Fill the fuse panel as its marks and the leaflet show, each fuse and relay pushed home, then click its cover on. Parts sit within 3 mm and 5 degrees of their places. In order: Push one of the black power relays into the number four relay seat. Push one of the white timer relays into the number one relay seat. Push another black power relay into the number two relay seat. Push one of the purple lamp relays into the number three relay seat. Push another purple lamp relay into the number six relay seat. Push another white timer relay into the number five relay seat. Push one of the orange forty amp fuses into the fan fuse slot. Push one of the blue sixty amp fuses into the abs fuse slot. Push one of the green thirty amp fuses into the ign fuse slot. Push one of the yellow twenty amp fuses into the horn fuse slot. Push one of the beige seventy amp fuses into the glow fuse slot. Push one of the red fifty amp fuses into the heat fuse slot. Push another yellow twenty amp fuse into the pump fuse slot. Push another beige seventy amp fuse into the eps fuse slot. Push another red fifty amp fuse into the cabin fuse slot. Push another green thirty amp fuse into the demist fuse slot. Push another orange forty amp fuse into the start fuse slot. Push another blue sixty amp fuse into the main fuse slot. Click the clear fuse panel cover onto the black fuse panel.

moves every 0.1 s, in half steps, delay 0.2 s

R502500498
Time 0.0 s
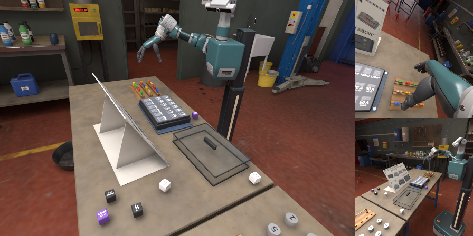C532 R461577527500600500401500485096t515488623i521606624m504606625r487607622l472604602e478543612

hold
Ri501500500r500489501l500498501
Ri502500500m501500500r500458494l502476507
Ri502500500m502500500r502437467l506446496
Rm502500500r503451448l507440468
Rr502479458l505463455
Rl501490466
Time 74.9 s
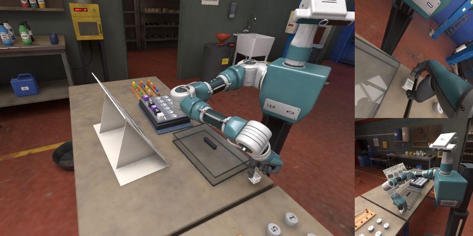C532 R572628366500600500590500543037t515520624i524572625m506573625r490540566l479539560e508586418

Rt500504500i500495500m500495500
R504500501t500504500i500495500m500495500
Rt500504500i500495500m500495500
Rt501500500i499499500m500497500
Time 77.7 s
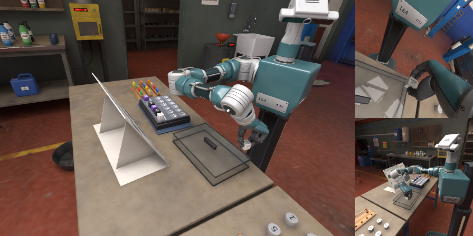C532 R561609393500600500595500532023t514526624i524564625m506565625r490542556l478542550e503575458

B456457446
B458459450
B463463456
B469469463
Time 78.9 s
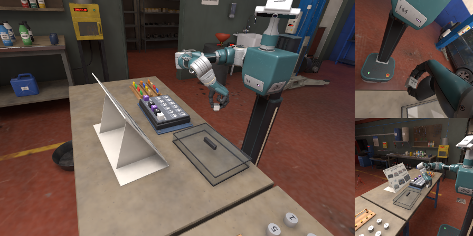C532 R550609456500600500600500505023t514526624i524564625m506565625r490542556l478542550e510575529

hold
hold
R496500501500506500500
R490500503500512500500
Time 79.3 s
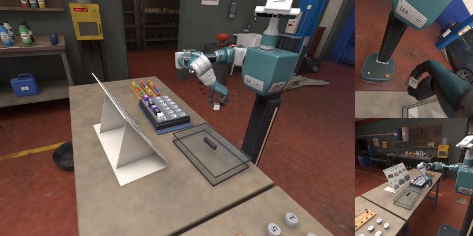C532 R550609457500600500600500505023t514526624i524564625m506565625r490542556l478542550e510575529

R481500509500518500500
R473498510500526500500t502515496m500493498r500501500
R467498511500532500500
R463500511500536502500
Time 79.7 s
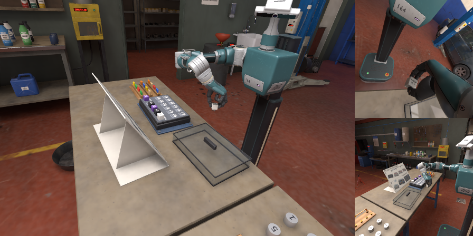C532 R545609459500600500600500491023t514526624i524564625m506565625r490542556l478542550e510576535

R461500512500538502500
R462500514500538500500
R462500514500536500500e503496548
R462500514500536500500e503488550
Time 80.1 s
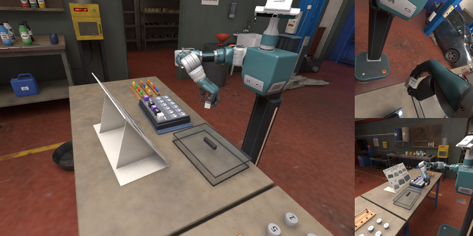C532 R538609461500600500595500467023t514526624i524564625m506565625r490543556l478542550e510576546

R462500514500538500500e505492550
R462498514500538500500
R461498512500538502500
R459500512500536502500
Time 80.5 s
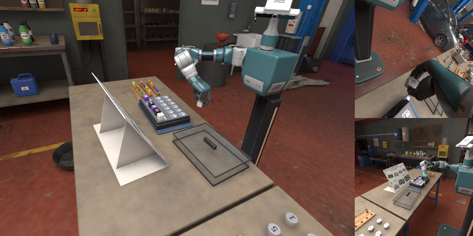C532 R529609465500600500582500442023t514526624i524564625m506565625r490543556l478542550e511574556

R462498514500536500500
R462498514500538500500
R461500512500538502500
R461500512500536502500
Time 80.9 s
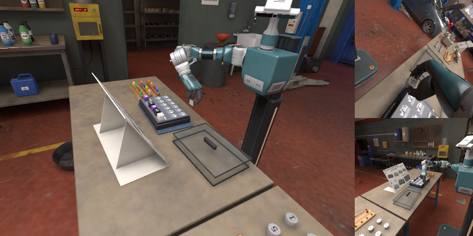C532 R518609468500600500559500420023t514526624i524564625m506565625r490543556l478542550e512574565

R462500514500536500500
R460498514500538500500
R460498514500538502500e510490529
R462498514500538502500e510484527
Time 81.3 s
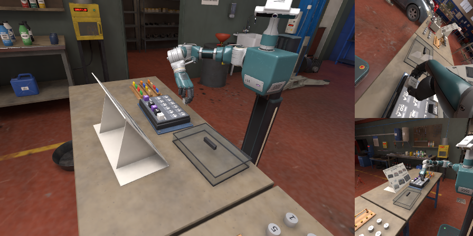C532 R510609471500600500538500408023t514526624i524564625m506565625r490543556l478542550e515573571

R462500514500536500500
R461500512500536500500
R461500512500538502500
R462498514500538502500
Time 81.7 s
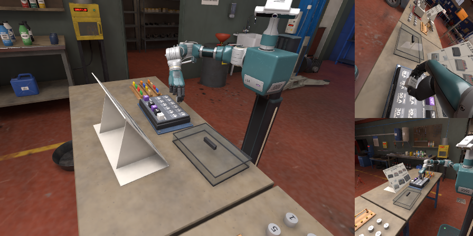C532 R500609474501600500507500400023t514526624i524564625m506565625r490543556l478542550e517571576

R462498514500538502500
R461498512500536500500
R461500512500536500500
R460500514500538502500
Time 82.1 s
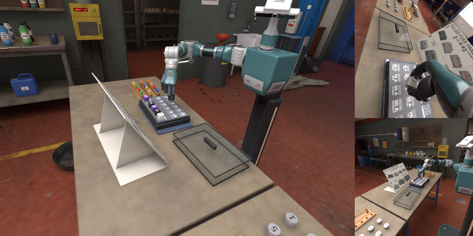C532 R492609477500600500482500402023t514526624i524564625m506565625r490543556l478542550e518570579

R462498514500538502500
R462498514500538502500
R461498512502536502500
R461498512502536500500e495492497
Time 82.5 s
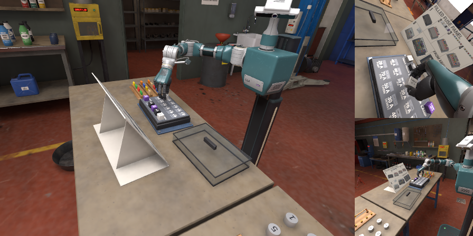C532 R483609480500600500455500410023t514526624i524564625m506565625r490543556l478542550e518569580

R461500512500538500500e497492496
R462500514500538502500e497494494
R462498514500536502500
R462498514500536502500
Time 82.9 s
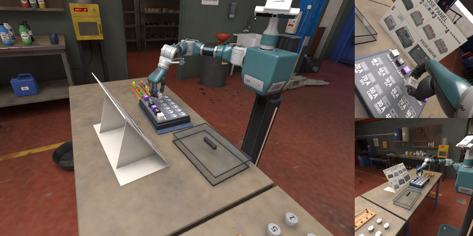C532 R472609484500600500430500429023t514526624i524564625m506565625r490543556l478542550e518568579

R465500511500534502500
R471500508500530500500
R479504507502522500500
R487506506502514502500
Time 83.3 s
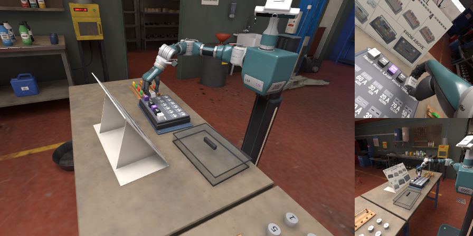C532 R465609486500600500415500447023t514526624i524564625m506565625r490543556l478542550e517567576

hold
R502500500500502500500
hold
Rt503514497m499492497
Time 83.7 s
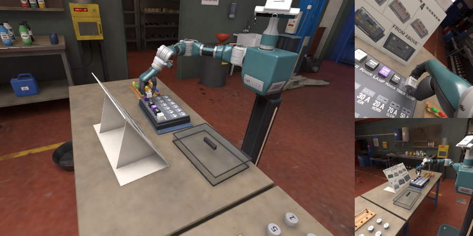C532 R462610487500600500411500455023t514526624i524564625m506565625r490543556l478542550e516568575

hold
R504506497500500502500
R504514499
R502522500498502502500
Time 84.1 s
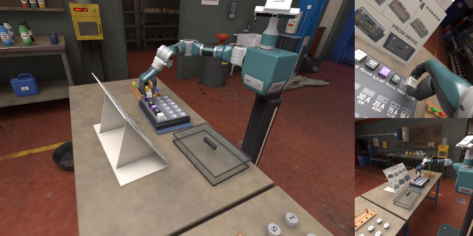C532 R462610487500600500411500455023t516526624i524564625m506564625r490543556l478542550e516568575

R502524500499504504500t500515496i499493498m500494497
R502520500
R504514499498502502500
R502508500
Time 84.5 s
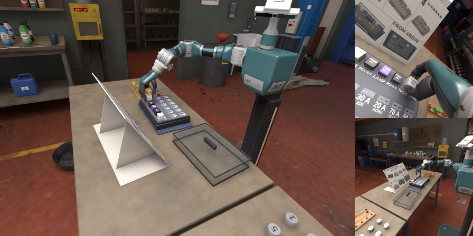C532 R462615487498600500410498456023t515526624i524564625m506564625r490543556l478542550e516570576

hold
hold
R504498499
hold
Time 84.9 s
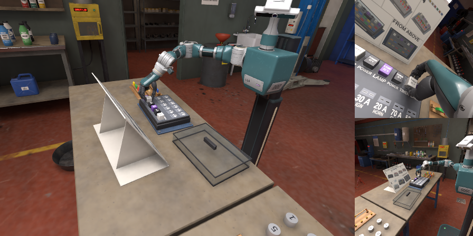C532 R462617487497600499410497457023t515526624i524564625m506564625r490543556l478542550e517571576

R502498502500496498500
R502500502497494496500
R502502500
R502504500500500498500
R502506500
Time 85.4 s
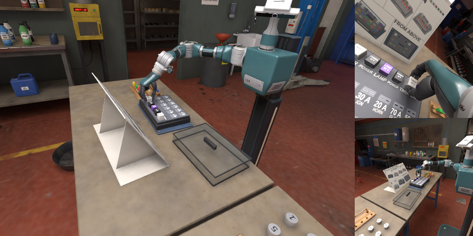C532 R462617488499600498411498455023t515526624i524564625m506564625r490543556l478542550e517571577

R502508500
hold
R504502499
hold
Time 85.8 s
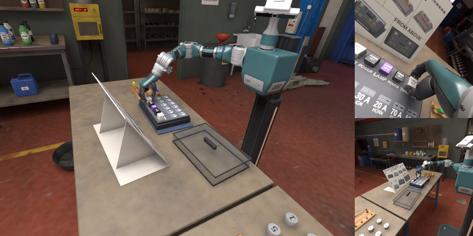C532 R462618488500600498411499455023t515526624i524564625m506564625r490543556l478542550e517572577

hold
R504506499t502523493i499489497m500489497l501500501
R504514499t503533488i498484495m500485494
R504522499t503533487i498483494m500484493e500504500
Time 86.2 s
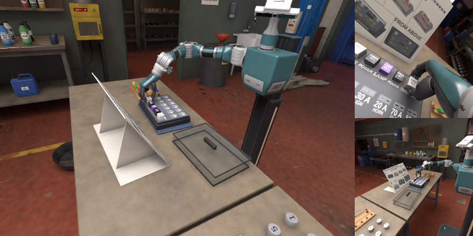C532 R462619487500600498411499455023t514527624i524564625m506564625r490543556l478542551e517572577

R504528499t504533487m499483493e500504500
R504526499i497483494
hold
hold
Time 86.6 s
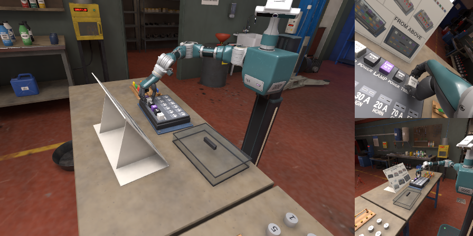C532 R462621488499600497411498455022t514527624i524564625m506564625r490543556l479542551e517572577

hold
R504508499t502518495i499491498m500491497
R504502499t500499500i500499500m500499500
R504500499i500501500m500501500
Rt500499500i500502500m500502500
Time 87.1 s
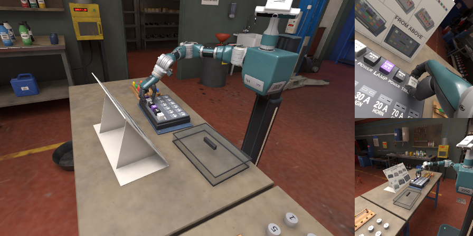C532 R461621488500600498411499455023t514526624i524564626m506565625r490543556l479542551e517572576

Rt500499500i500502500m500502500
R506496499t500498500i500502500m500502500
R504482499
R501466504
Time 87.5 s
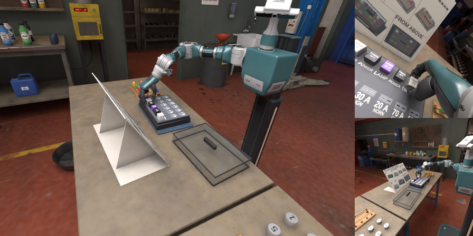C532 R462621487500600498411499455028t514524624i524567626m506568625r490543556l479542551e517572577

R494456527
R487458552t501501500i500501500r500498504l500500503
R479472580m500501500r500499504l501498505
R474490597r500497504l500499503
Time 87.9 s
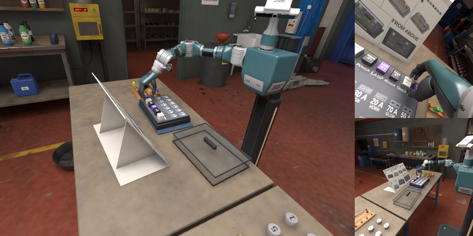C532 R460613493500600498411499455030t514523624i524568626m506568625r490542557l478542552e519569581

R473500605502500500500t501501500r500498504l500498504e537496559
R473502605e538494555
R472500603r500500502l501499503
R473500605r500500502l500500502
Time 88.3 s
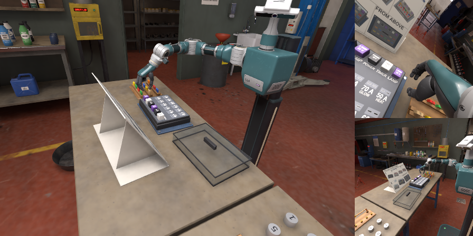C532 R454612516500600499411499455029t515524624i524569626m506569625r490540563l478539557e527568593

R473502605
R473502605502500500500r500500502l500500501
R472500603r500501501
R472502603
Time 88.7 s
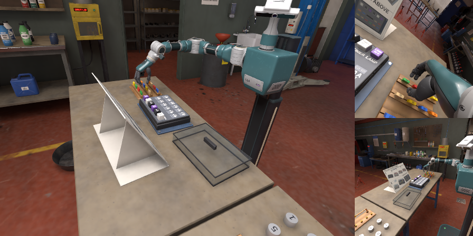C532 R448613539500600499411500455029t515524624i524569626m506569625r490540565l478539559e534569602

R473504605
R472504603
R477514592
R482526573
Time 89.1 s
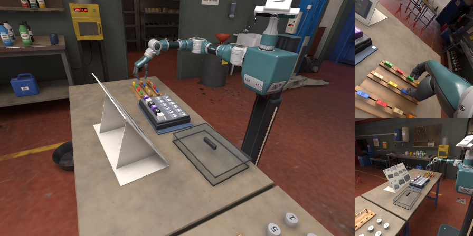C532 R441614562500600499411500455029t515524624i524569626m506569625r490540566l479539560e538570605

R490532544502502502500
R496532517
R502520502502500500500
hold
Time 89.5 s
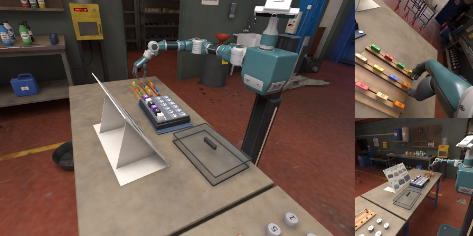C532 R438621573500600500411500455029t515524624i524569626m506569625r490540566l479539560e539571606

hold
hold
hold
R504512499t500503500i500496500m500497500
R504526501t500505500i500494500m500495500
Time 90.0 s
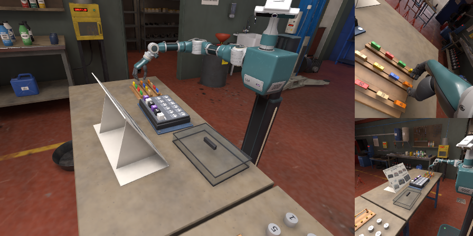C532 R438621573500600500411500455029t515524624i524569626m506569625r490540566l479539560e538571606

R504530501i500494500m500495500
R504524499t500504500i500494500m500495500e498500498
R504514499t500504500i500494500m500495500e498496498
Rt500504500i500494500m500495500
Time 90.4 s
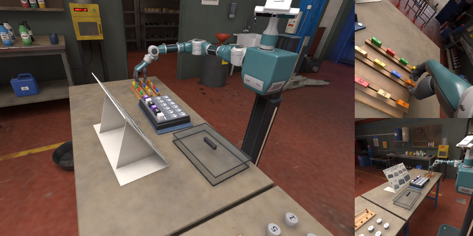C532 R438628573500600500411501455018t515529624i524562626m506563625r490540566l479539560e538572606

Rt500504500i500494500m500495500
Rt500504500i500494500m500495500
Rt500504500i500494499m500494500
Rt500499500i499498499m500494500
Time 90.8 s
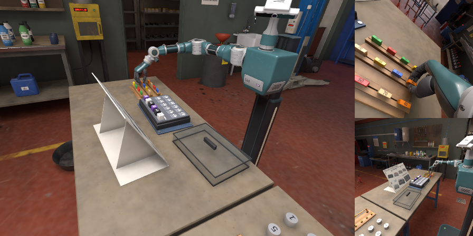C532 R438628573500600500411500455007t515534625i524555626m506557626r490540566l479539560e538571606

Rt500504499i499496499m500498499
R504496497t501511497i498494498m500498498r500500498l500500498
R504482497t501517495i498491497m499496497r500500497l501500497
R504464497t501516494m499494496r500500497
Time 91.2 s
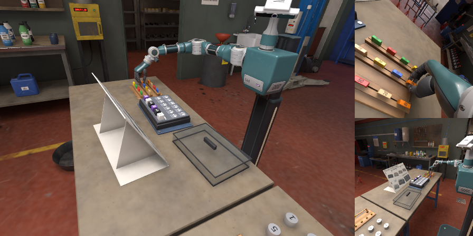C532 R438628573500600500411500455006t515534625i524554626m507555626r490540565l478539559e538571606

R505438493t501515495r500500497l501501497
R512422482r500500497
R524426454r500500497l500500498
R538440426t502514495r500500497l500500498
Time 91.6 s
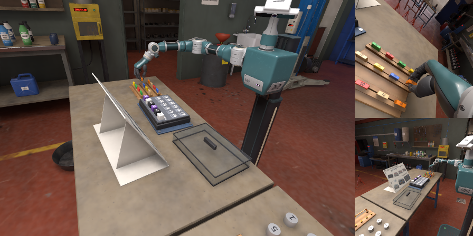C532 R439616572500600500411500455004t515535624i524554626m506555625r490540561l479540555e539569606

R547464408
R550484402r500501497l500501498
R552496398
R552500398
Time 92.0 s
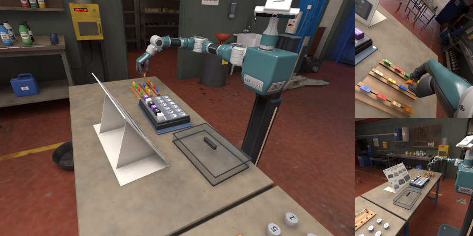C532 R449608551500600501411500455004t515535624i524553626m506555625r490541557l479541553e540568607

R552500398r499501499l500501499
R552498398e477496481
R554498399e472494476
R554498399i497491496r500502499e467498468
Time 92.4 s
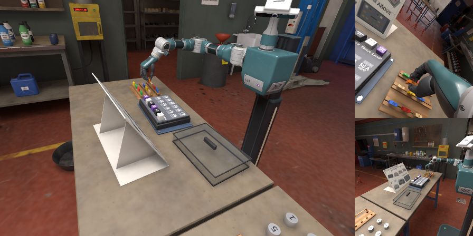C532 R460608529500600500411500455004t515535624i524553626m506555625r490542556l478542551e536568603

R552500399e462500461
R550500398e463500455
R552498398e461496451
R552498399
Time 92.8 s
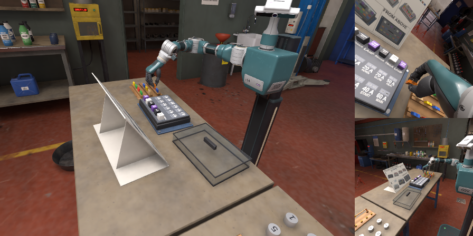C532 R469608509500600500411500455004t515535624i524553626m506555625r490543556l478542551e528568595

R552498399
R552500399
R552500399e460498421
R552498399
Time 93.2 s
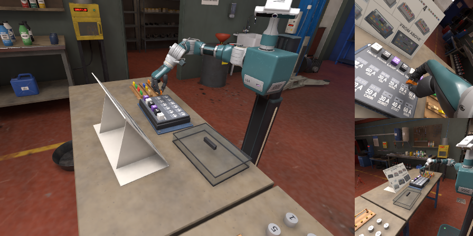C532 R480608487500600500411500455004t515535624i523554626m506555625r490543556l478542551e518567580

R552500399e469494412
R550504402e474494407
R544514415
R537528432
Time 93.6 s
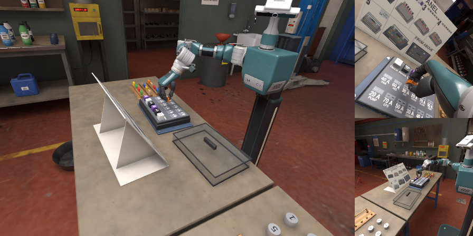C532 R492609463500600500411500455004t515535624i523553626m506555625r490543556l478542551e511566560

R523538462
R510536488
R502520500
R502506500
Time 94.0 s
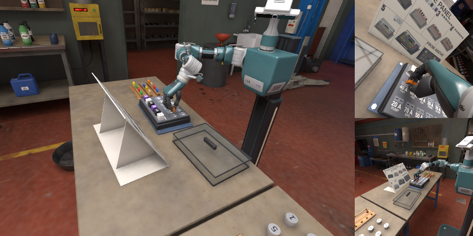C532 R495616456500600500411501455004t515535624i523553626m506555625r490543556l478542551e510570551

hold
hold
hold
R502500500498502500500
R500502498498504500500
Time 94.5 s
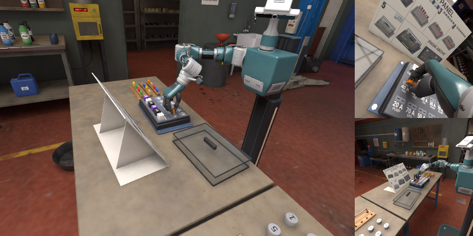C532 R495617456500600500411500455004t515535624i523553626m506555625r490543556l478542551e510570551

R500502498498506500500
R502504498498506498500
R502502498496506499500
R502502498498506500500
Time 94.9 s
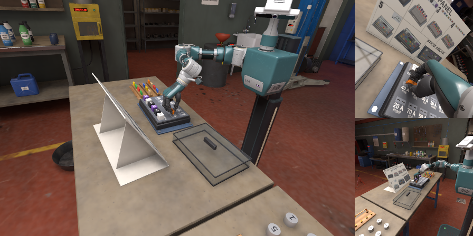C532 R495617456501600498409500458004t515535624i523553626m506555625r490543556l478542551e510571550

R502504498
R502506498500500500500
R502508500
R502508500
